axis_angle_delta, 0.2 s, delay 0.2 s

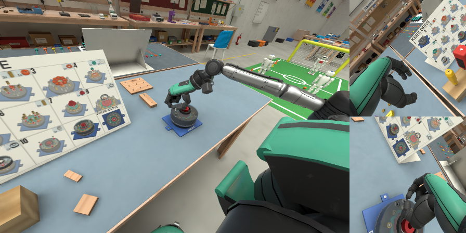R 443 -375 894, 1 -1 -100, 79 62 0, 0, tips 18 35 106, 19 54 108, 6 44 64, -10 42 58, -22 41 52. L 402 348 1119, 17 -6 -98, -92 34 -18, 40, tips 15 -19 125, 23 -75 126, 6 -74 125, -10 -41 66, -21 -39 60. Base. Head -42 33. Camera 156 -59 1230, 50 -56 -66, -65 -75 14

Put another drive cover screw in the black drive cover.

right position: -0.8 0.0 -1.2; rotation: 0.67 0.63 0.39 0.8; gripper: 0.0; thumb: 0.1 0.3 -0.1; index: 0.0 -0.4 -0.2; middle: 0.0 0.0 0.0; ring: 0.0 0.0 0.1; little: 0.0 0.0 0.0
left position: 0.1 0.0 0.0; rotation: 0.35 -0.92 0.18 0.1; gripper: 4.0; thumb: 0.0 0.0 0.0; middle: -0.1 0.0 0.0; ring: 0.0 0.0 0.0; little: 0.0 0.0 0.0
base: 0.0 0.0 0.0
